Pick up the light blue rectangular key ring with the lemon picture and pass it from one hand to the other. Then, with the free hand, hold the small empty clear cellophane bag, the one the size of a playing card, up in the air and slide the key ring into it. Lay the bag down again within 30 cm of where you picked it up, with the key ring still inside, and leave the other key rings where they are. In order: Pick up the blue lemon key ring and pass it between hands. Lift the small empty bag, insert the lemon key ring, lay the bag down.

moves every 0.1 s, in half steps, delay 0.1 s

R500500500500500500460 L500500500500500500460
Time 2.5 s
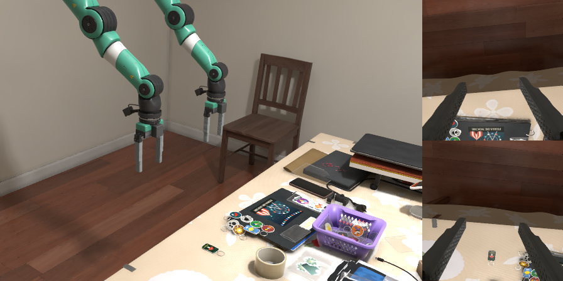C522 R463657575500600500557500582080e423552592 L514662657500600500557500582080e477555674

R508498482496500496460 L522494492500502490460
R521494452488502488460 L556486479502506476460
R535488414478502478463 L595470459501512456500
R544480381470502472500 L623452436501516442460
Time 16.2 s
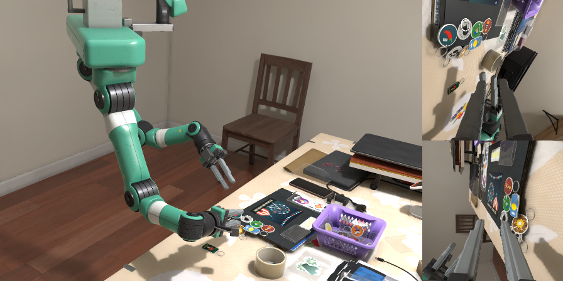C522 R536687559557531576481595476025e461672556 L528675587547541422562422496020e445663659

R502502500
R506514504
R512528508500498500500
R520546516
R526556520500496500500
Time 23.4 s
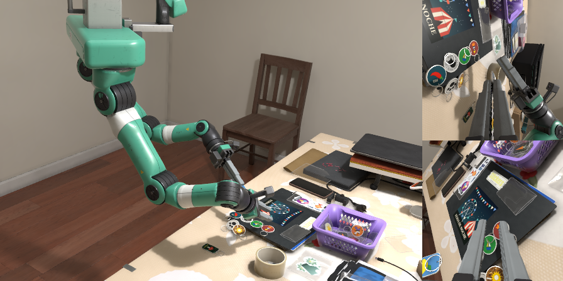C522 R562687563556559558525554420019e479662558 L538674590551547427530412464002e451657658

R568520487433440455500 L499472544526520468500
R562518487439446459500 L499472542526520468500
R552514489450454465500 L499472542526522468500
R536510492464468477500 L499472542528522468500
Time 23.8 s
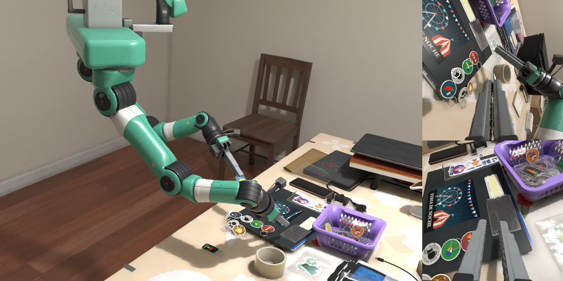C522 R573691561553566553560514422019e488653556 L537670597551548429508415449002e452658661

R520506494 L499472544528520468500
L499472544526520468500
L499472544526520468500
L499472544526520468500
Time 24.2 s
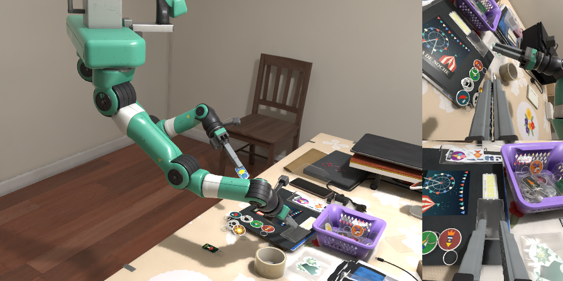C522 R577692560553568551569500428019e491650556 L537665604552549430486424436002e452658664

L499472542526520468500
L499472544526520468500
L499472542526520470500
L499472544526520468500
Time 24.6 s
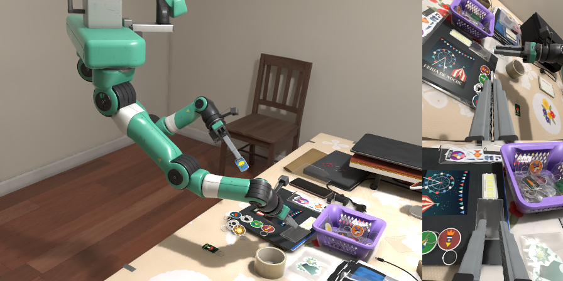C522 R577692560553568551569500428019e491650556 L537660611553550431465439429002e453658667

L499470542526520468500
L499474540524520470500
L498478532520516476500
L500484524514512484500
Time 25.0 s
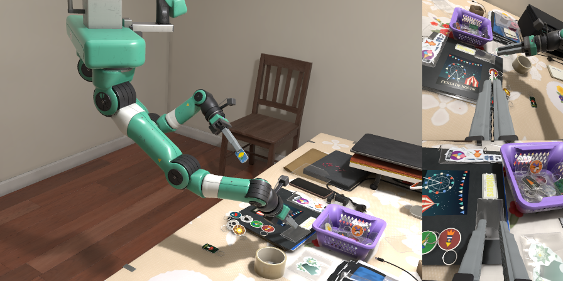C522 R576692560553568551569500428019e491650556 L536656618554550432447457427002e454658670

L500492512508506492500
hold
hold
hold
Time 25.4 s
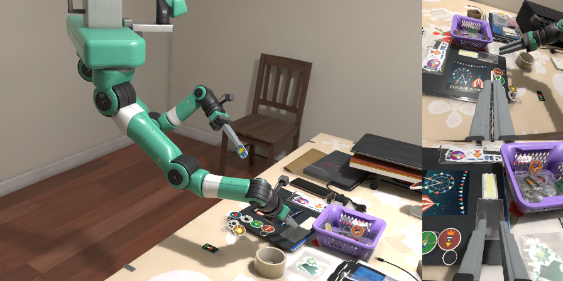C522 R577692560553568551569500428019e491650556 L536654621554550433442464427002e454657670

R506526508500504500500
R510550514498506498500
R510562516
R506552510500504500500
R504532504500502500500
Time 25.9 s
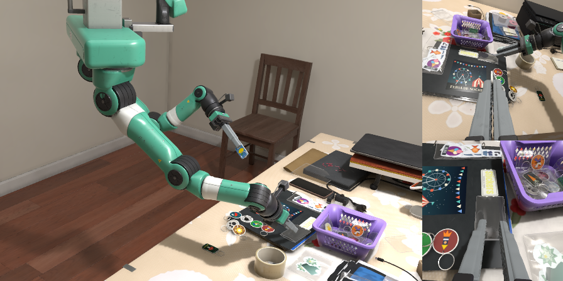C522 R578699562554568549567499426019e490651558 L536654621554550433442464427002e454657670

R502516500
hold
hold
hold
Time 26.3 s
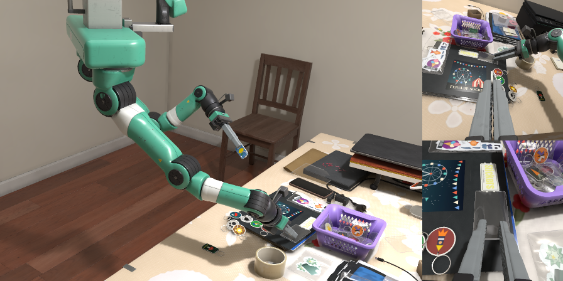C522 R578702562555568549567500426019e491651558 L536654621554550433442464427002e454657670

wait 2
R500502500500502500500
R500504500
R500506500
R500506500
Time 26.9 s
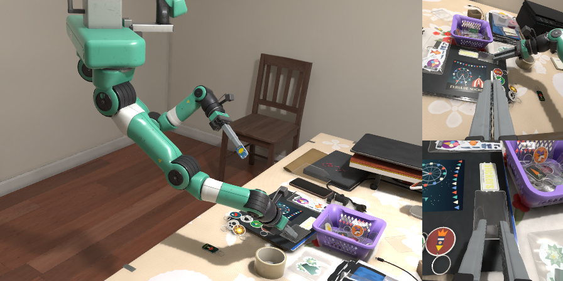C522 R578702562555568548566499425019e490651558 L536654621554550433442464427002e454657670

R500506500
hold
R500504500
R500506500
R500500500
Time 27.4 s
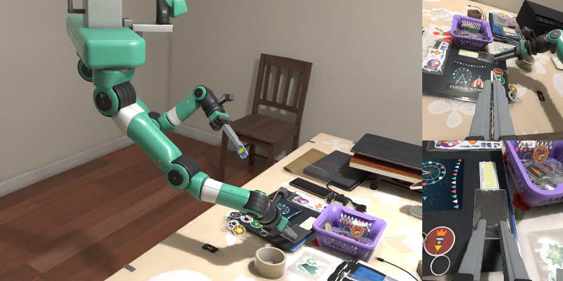C522 R578703562555568548566499425019e491651558 L537654621554550433442464427002e454657670

hold
R498500500
hold
hold
hold
R500502500
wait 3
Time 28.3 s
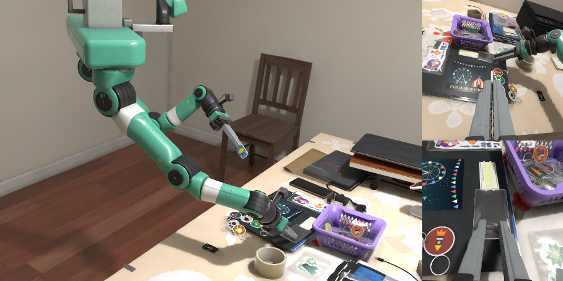C522 R578703562555568548566499425019e491651558 L537654621554550433442464427002e454657670

R498502500500500500491
R498502500500500500491
R498502500500500500491
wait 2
R500502500
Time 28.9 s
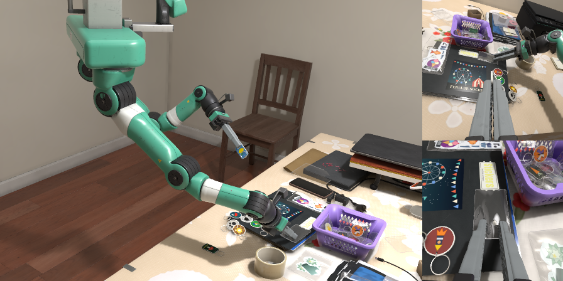C522 R578703562555568548566499425010e490651558 L537654621554550433442464427002e454657670

R500502500500500502495
R500502500500500502495
hold
hold
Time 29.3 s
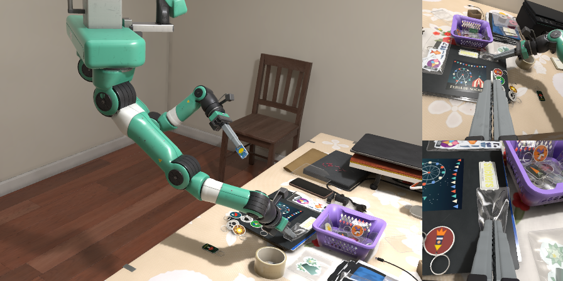C522 R578703562555568548566500425002e491651558 L537654621554550433442464427002e454657670

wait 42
R498492500
R494474496
R490450492
R486430490
R480422502508512504500
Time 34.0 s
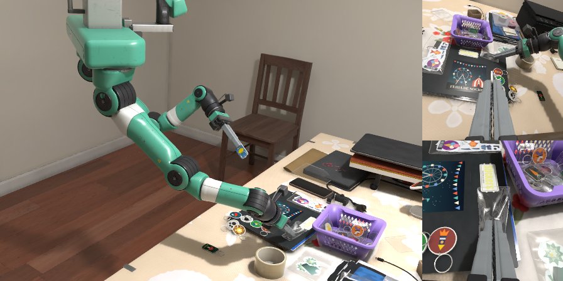C522 R577698561555568548566500425002e489653558 L536654621554550433442464427002e454657670

R470420522522530512500
R461426549538552519500
R455436569550566525500
R451444581556576529500
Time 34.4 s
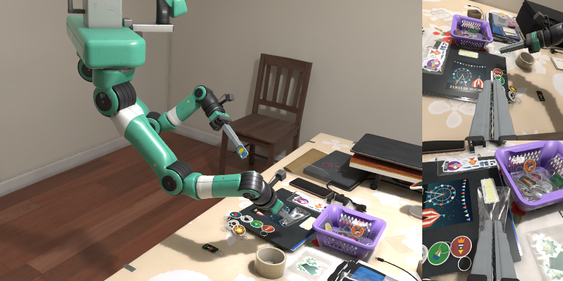C522 R572685565559566546551514415002e483661562 L537654620554550433442464427002e455657670

R451448585558578531500
R451450587562578529500
R453450587570572525500
R453450585576568521500
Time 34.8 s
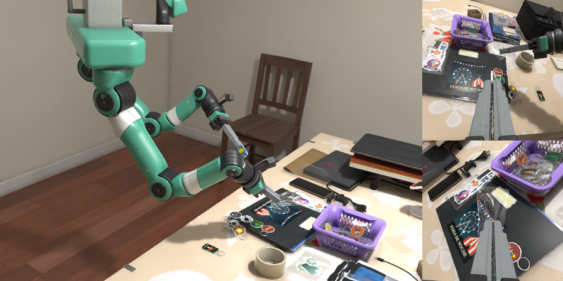C522 R564676578567563539506548412002e474670572 L537654621554550433442464427002e455657670

R455450583580564517500
R455450581582562515500
R457450579584562513500
R461454571578556511500
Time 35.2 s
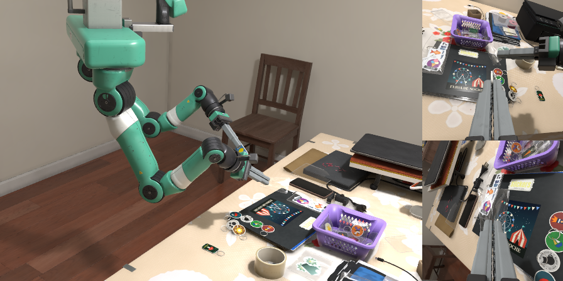C522 R557668592577552538472579446002e465676579 L537654620554550433442464427002e454657670

R467462558564546509500
R477474540544532507500
R488486522524518504500
hold
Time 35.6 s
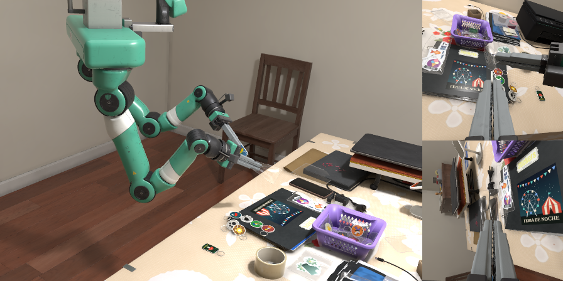C522 R551662601583544533459590485002e459678583 L536654621554550433442464427002e454657670

R500498502504502500500
hold
hold
R502502502508492500500 L508500490508496516500
